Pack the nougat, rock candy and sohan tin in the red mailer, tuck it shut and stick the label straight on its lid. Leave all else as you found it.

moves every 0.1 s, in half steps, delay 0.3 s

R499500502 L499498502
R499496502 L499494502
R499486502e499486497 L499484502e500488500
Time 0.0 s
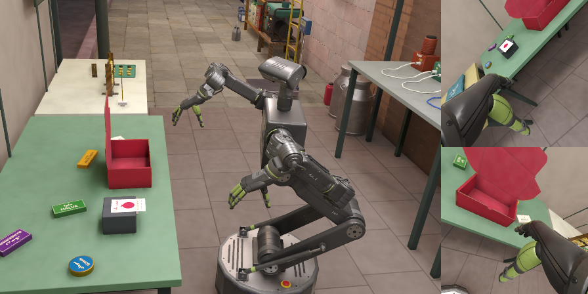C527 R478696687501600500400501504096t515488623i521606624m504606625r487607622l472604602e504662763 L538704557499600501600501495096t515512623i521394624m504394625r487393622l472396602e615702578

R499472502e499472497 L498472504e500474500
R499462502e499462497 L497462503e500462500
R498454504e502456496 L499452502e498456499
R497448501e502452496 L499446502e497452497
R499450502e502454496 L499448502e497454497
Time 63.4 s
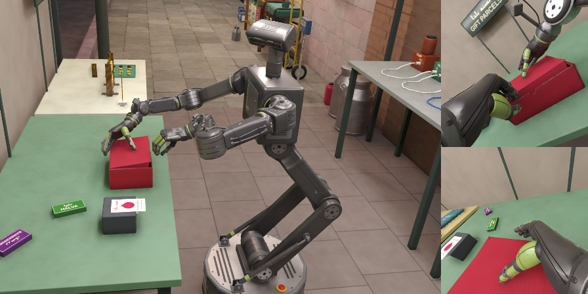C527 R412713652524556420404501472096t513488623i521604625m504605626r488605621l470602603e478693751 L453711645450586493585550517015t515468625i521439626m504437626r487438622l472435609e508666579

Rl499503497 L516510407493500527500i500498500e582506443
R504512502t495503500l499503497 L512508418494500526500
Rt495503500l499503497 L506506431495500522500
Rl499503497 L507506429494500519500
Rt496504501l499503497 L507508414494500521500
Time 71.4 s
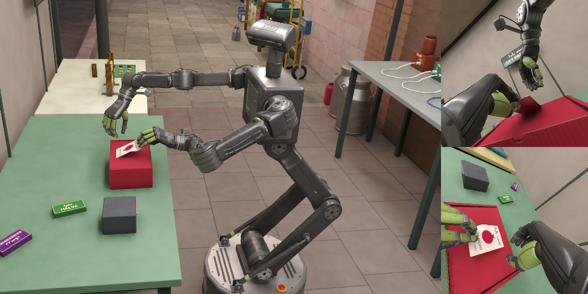C527 R411703662502600499445501417027t515526624i521568625m504568625r487569621l473571609e468666742 L431706658410541488538590522000t515460624i520450625m504447624r488454621l473450610e502687598

R517544474 L504502502
R509544493 L499500502
R504534500 L499500502t503490497i501500500m500503499
R504518502 Lt501497499i500501500m500501500
Lt500501500i500499501m500499500r500499500l500499500
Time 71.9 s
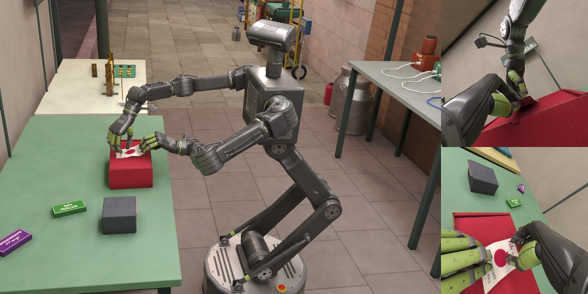C527 R416713651501600500445500417028t515526624i521568625m504568625r487569621l473571609e469672736 L432710658410541488538590522000t515460624i520450625m504447624r488454621l473450610e503689598

Rt500499501 L502498501t500502500i500497501m500496500r500497500l500496500
R501510503 Lt500504500i500492502m500494500r500497499l500495500
Lt500506499i500488501m500493501r500489500l500488500
Lt501506499i500494499r500491500
Lt501505499i500494498m500497501r500491501
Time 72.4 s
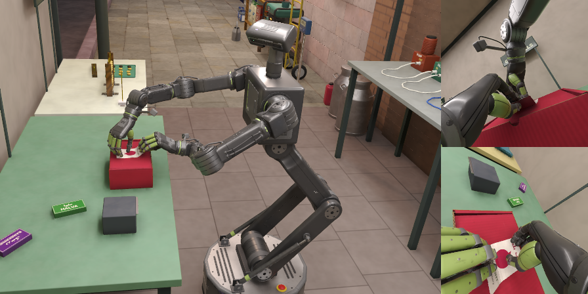C527 R416715651501600499445500416028t515525624i521568625m504568625r487569621l473571609e469672736 L432710658410541488538590522006t514465625i521446627m504443624r488450621l473446609e503689599

Li500497499r500495501l500496500
Lt502501500
Lr500498500
L502496501t502499500
L502494501t502498500
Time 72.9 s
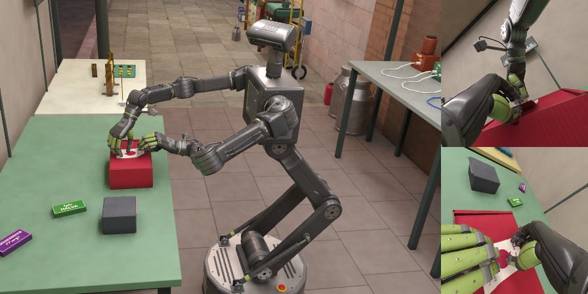C527 R416715651501600500445500416028t515525624i521568625m504568625r487569621l473571609e469672736 L432710658410541488538590522018t514472624i521439626m504439625r487439622l473436610e503689599

Rm500501500 L502494501t502497500
Rm500501501 L502492501t502497500
L497490501t502497500
L494488500t502496500
L492488499
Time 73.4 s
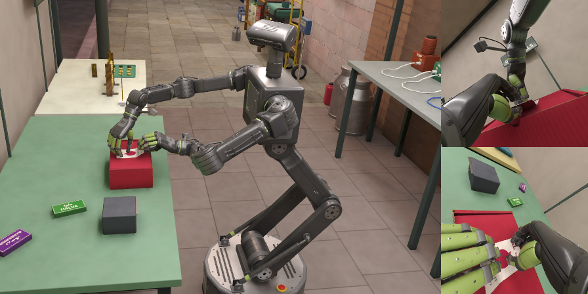C527 R416715651501600500445500416028t515525624i521568625m504568625r487569621l473571609e469672736 L432709658410541488538590522017t515471624i521438626m504439625r487438621l473436610e503689598

Rt501499500m500502500 L492486499
L496484498
L502482501t502497499
Rm500502501 L512486503
L520490504t501496499
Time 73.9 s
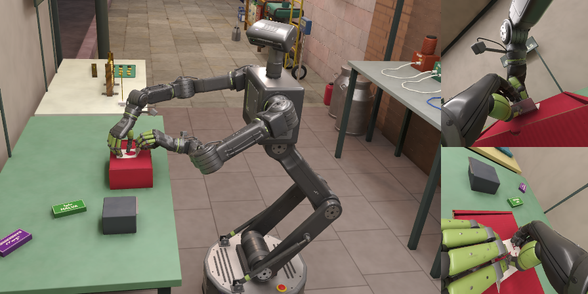C527 R416715651501600499445500416028t515525624i521568625m504568625r487569621l473571609e469672736 L430707657410541488538590522017t515471625i521438626m504439625r487438621l473436610e502687598

L528498505t499499500e501500498
L536500506t499500500e500502500
Rt500499501 L544498509
L546498510
L530498506e510516497
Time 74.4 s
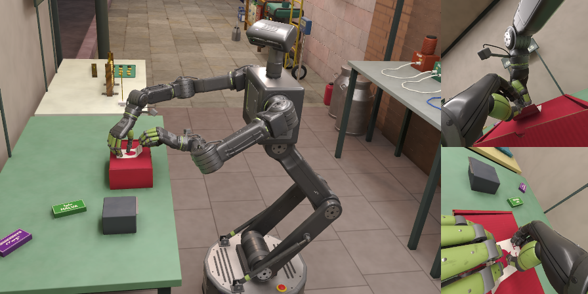C527 R416715651501600499445500416028t515525624i521568625m504568625r487569621l473571609e469673736 L436705659410541488538590522013t516467624i521438626m504439625r487438621l473436610e502687597

Rm500501501
L501498498502500501500
hold
hold
Rt500498500
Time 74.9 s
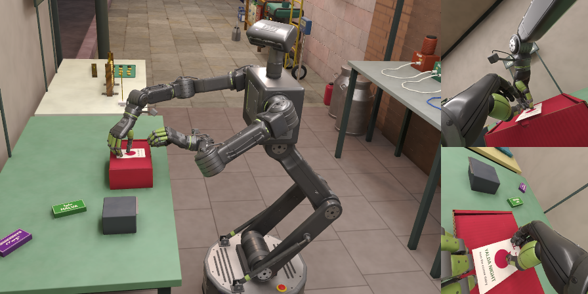C527 R416715651501600499445500416028t515526625i521568625m504568625r487569621l473571609e469673736 L442705660410541488538590522013t516467624i521438626m504439625r488438621l473436610e504690597

hold
L501498503
hold
L501500503
hold
L500498500
hold
R505500504 L514496493t499505500i500496500m500495500r500495500l500496500e511508489
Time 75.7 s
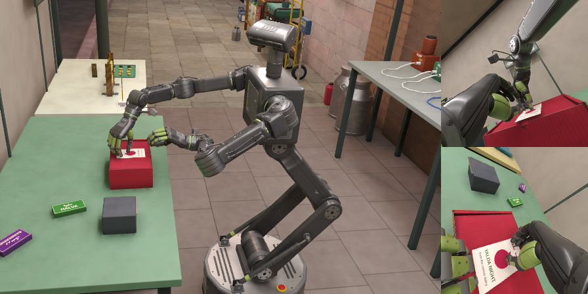C527 R416715651501600499445500416028t515525624i521568625m504568625r487569621l473571609e469673736 L442705660410541488538590522013t516467624i521438626m504439625r488438621l473436610e504690597

R509482504m500502501 L540492482e528524473
R530476506 L557486465t499511500i500490500m500489500r500490500l500491500e549536453
R560484512t500501500m500499500 L564478444l500492500e570536435
R562504512m500499499 L557474430t500510500i500490500m500490500r500491500l500490500e574518424
R540524508 L542474422t500507500i500493500m500493500r500493500l500493500
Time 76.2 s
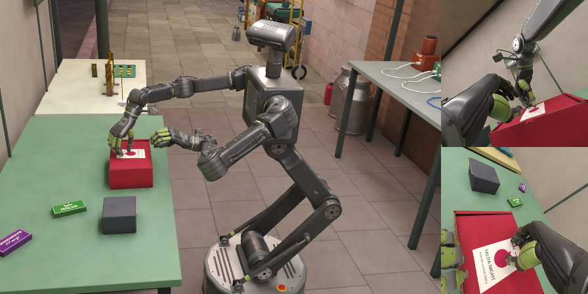C527 R419712652501600500445500417030t515524625i521568625m504570626r487569621l473571609e469672738 L448704656410542488538590522024t515473624i521434626m504434625r487433622l473431610e510695592

R516526502m500499499 L527478429t500507500i500493500m500493500r500493500l500493500
L517484447
L511488468
R501504503m500501501 L505494487
R501492503
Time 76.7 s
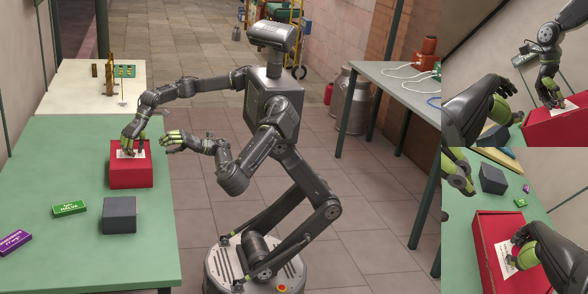C527 R428715653501600499445500417027t515525625i521567625m504567625r487569621l473571609e470675744 L459698637410541488538590522048t514484624i521422626m504421625r487421622l473419610e526693573

R501472503
R502444512t500497500i500504501m500504501r500503500l500503500
R503424529i500503500m500503500e495460524
R503428557t500491500i500509500m500509500r500509500l500509500
R499446586
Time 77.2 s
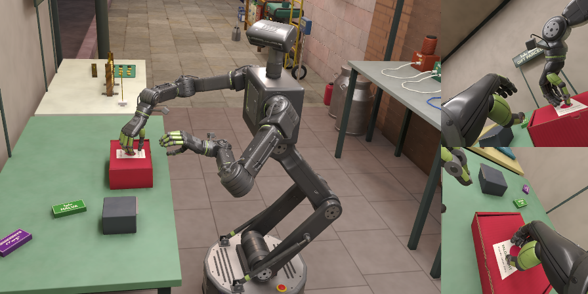C527 R428710654501600500445500417029t515525625i521569625m504569626r487569621l473571609e469672745 L459697635410541488538590522049t514485624i521421626m504420625r487420622l473418610e528692572

R499462603t500491500i500509500m500509500r500509500l500509500
R498466605t500492500i500508500m500508500r500508500l500508500
R500472591t500491500i500508500m500508500r500508500l500508500
R501478567i500507500m500506500r500506500l500503500
R500486541i500504500r500504500l500501500
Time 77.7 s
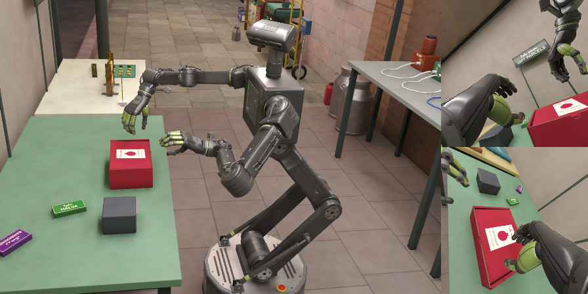C527 R427696677501600499445500417052t515514625i521580625m504581626r487581621l473584609e472666763 L459697636410541488538590522049t514485624i521421626m504420625r487420622l473418610e528692572

R502492516l500501500
hold
hold
hold
R502498501
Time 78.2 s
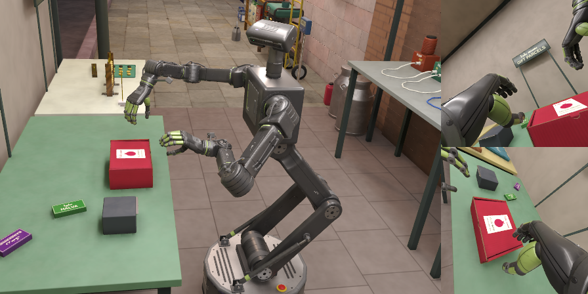C527 R427693687501600499445500416064t515507625i521587625m504586626r487587621l472589609e475666771 L459697636410541488538590522049t514485624i521421626m504420625r487420622l473418610e528692572

hold
hold
L502498501
hold
hold
